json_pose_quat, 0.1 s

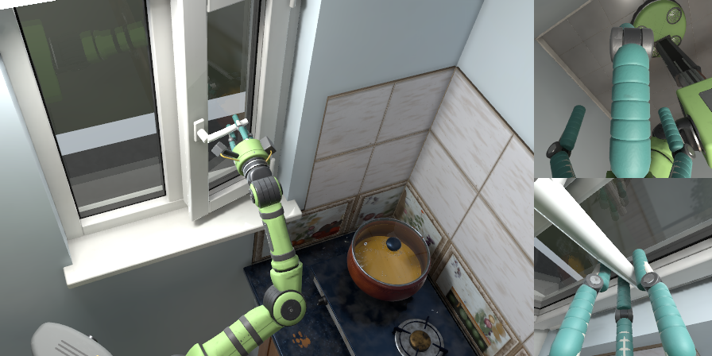R 553 -528 1600, 100 -5 -3, 3 3 100, 25. L 403 212 1440, 0 0 -100, 0 -100 0, 102. Camera -407 -132 2694, 55 -29 -78, -38 -92 7
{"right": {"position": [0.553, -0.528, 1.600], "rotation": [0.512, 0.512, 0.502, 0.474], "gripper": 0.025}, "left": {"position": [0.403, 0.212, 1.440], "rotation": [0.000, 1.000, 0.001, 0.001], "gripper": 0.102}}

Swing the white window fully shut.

{"right": {"position": [0.571, -0.521, 1.608], "rotation": [0.550, 0.520, 0.473, 0.451], "gripper": 0.000}, "left": {"position": [0.404, 0.214, 1.439], "rotation": [0.001, 1.000, 0.001, 0.000]}}
